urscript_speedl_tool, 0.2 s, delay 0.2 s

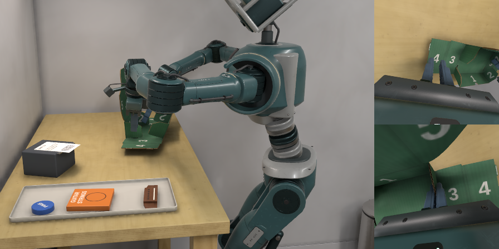R -171 481 1754, -44 90 -5, 4 7 100, 2. L -173 408 1410, -9 95 29, 1 -29 96, 15. Base. Camera 512, 0 27 96, 100 0 0

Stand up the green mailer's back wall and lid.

speedl(in_tool([0.002, 0.001, 0.001, 0.01, 0.01, 0.00]), a=5) # right
rq_move(248) # right
speedl(in_tool([0.026, -0.065, 0.127, -0.20, -0.07, 0.07]), a=5) # left
rq_move(254) # left
set_base([0.000, 0.000, 0.00])
